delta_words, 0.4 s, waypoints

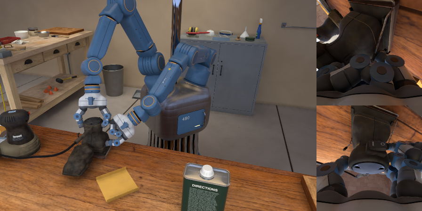R -249 485 815, 4 91 -41, 100 -1 7, 69, tips 0 -48 115, 14 44 117, -19 42 117. L -196 547 799, -80 51 -32, 60 75 -30, 0, tips 0 19 119, 15 11 50, -15 12 50. Camera 613, 1 45 89, 100 -1 0

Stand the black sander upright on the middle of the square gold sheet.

R right 4 down 6 near 1 ccw 1 close 14t500522496i502481496m504483497 L right 7 up 16 away 20 tipnear 5 tipleft 13 open 1t500491496i499483482m500482481
